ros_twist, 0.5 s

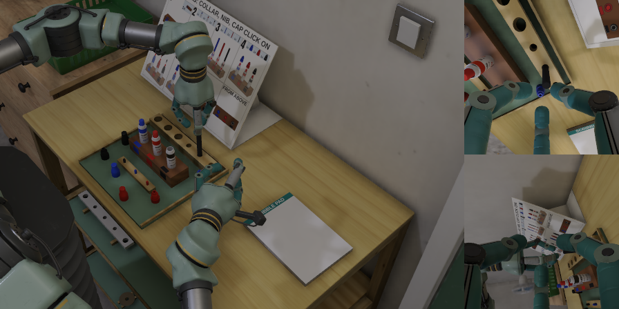R 518 -191 205, 84 52 -16, -38 35 -85, 39, tips 0 -28 146, 24 14 147, -24 14 147. L 596 20 143, -1 0 -100, 100 -1 -1, 25, tips 0 20 147, 18 -10 147, -18 -10 146. Base. Camera -2 -765 1065, 47 51 -72, 74 -67 1

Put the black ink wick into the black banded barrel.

right_twist: {linear: {x: 0.000, y: 0.001, z: 0.000}, angular: {x: 0.00, y: 0.00, z: 0.00}}
right_gripper: {position: 0.039}
right_thumb: {thumb_x: 0.000, thumb_y: 0.000, thumb_z: 0.000}
right_index: {index_x: 0.000, index_y: 0.000, index_z: 0.000}
right_middle: {middle_x: 0.000, middle_y: 0.000, middle_z: 0.000}
left_twist: {linear: {x: 0.004, y: -0.002, z: -0.013}, angular: {x: 0.00, y: 0.00, z: 0.00}}
left_gripper: {position: 0.024}
left_thumb: {thumb_x: 0.000, thumb_y: 0.000, thumb_z: 0.000}
left_index: {index_x: 0.000, index_y: 0.000, index_z: 0.000}
left_middle: {middle_x: 0.000, middle_y: 0.000, middle_z: 0.000}
cmd_vel: {linear: {x: 0.000, y: 0.000}, angular: {z: 0.000}}
